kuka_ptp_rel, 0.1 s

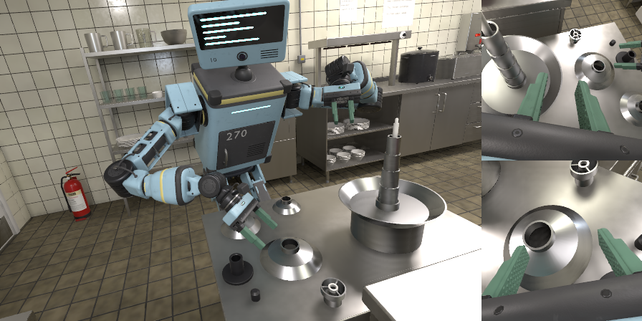R joints 74 54 -62 115 -134 44 23, 556 -173 101, 59 48 -65, 63 -78 0, 85. L joints 104 53 -48 131 -107 80 33, 494 158 361, 60 -44 -67, -62 -78 -4, 35. Torso joints 378. Base. Camera 1120 -456 568, -87 35 -35, 41 91 -10

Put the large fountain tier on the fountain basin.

R: PTP_REL {A1 1.25, A2 -1.22, A3 -1.96, A4 -0.86, A5 0.50, A6 -0.93, A7 -0.94}
L: PTP_REL {A1 -0.29, A2 0.44, A3 0.87, A4 0.48, A5 3.11, A6 -0.98, A7 -3.19}
